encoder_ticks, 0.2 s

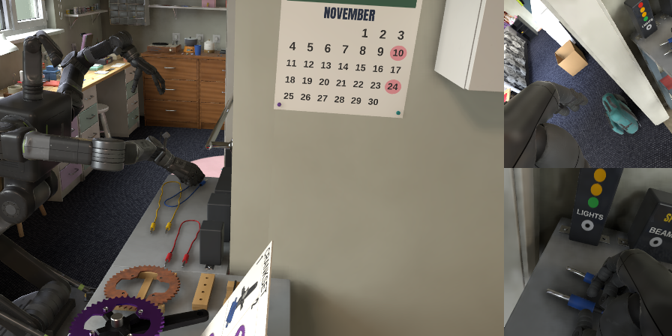R joints 95 5 -104 90 -144 64 -59, 556 133 842, 18 40 -90, 98 -17 13, 7, tips 18 31 106, 18 63 108, 6 44 74, -10 41 66, -22 39 60. L joints 53 115 -8 122 112 -80 26, 314 394 1129, 0 0 -100, -100 0 0, 96, tips 15 12 123, 21 -106 124, 4 -106 125, -13 -107 122, -28 -104 102. Torso joints 216. Base. Camera 895 -1562 1578, -6 93 -36, 100 8 4
3127,2104,859,3069,406,2781,1381,7,18,31,106,18,63,108,6,44,74,-10,41,66,-22,39,60,2655,3352,1958,3437,3324,1143,2346,96,15,12,123,21,-106,124,4,-106,125,-13,-107,122,-28,-104,102,216,0,0,2048

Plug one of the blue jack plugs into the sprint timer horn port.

3127,2104,860,3067,408,2780,1380,7,17,31,107,17,63,108,6,44,74,-10,40,67,-21,39,60,2655,3352,1959,3436,3324,1143,2346,96,15,12,123,21,-106,124,4,-106,125,-13,-107,122,-28,-104,102,216,0,0,2048
